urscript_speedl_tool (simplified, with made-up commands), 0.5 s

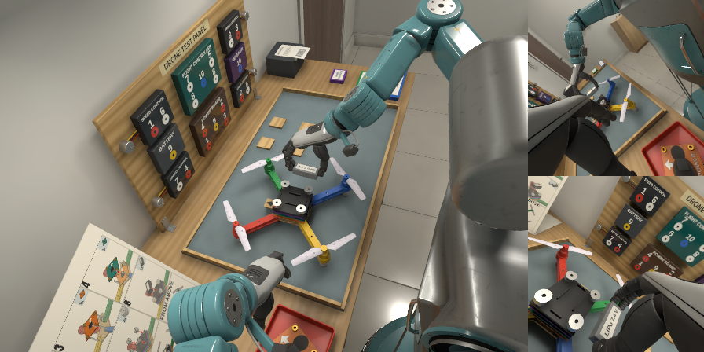R 29 655 589, -8 99 -7, -93 -5 38, 57, tips 16 10 124, 24 82 125, 6 81 125. L -55 595 238, 0 100 0, -40 0 -92, 96, tips 15 12 123, 21 -104 125, 4 -106 125. Base. Camera 778, -8 75 66, 99 11 0

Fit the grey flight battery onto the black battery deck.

right: speedl(in_tool([0.124, 0.020, 0.017, -0.02, 0.05, -0.01]), a=5)
right: rq_move(144)
right: set_thumb([0.000, 0.000, 0.000])
right: set_index([0.000, 0.000, 0.000])
right: set_middle([0.000, 0.000, 0.000])
left: speedl(in_tool([0.000, 0.000, 0.000, 0.00, 0.00, 0.00]), a=5)
left: rq_move(0)
left: set_thumb([0.000, 0.000, 0.000])
left: set_index([0.000, 0.000, 0.000])
left: set_middle([0.000, 0.000, 0.000])
set_base([0.000, 0.000, 0.000])
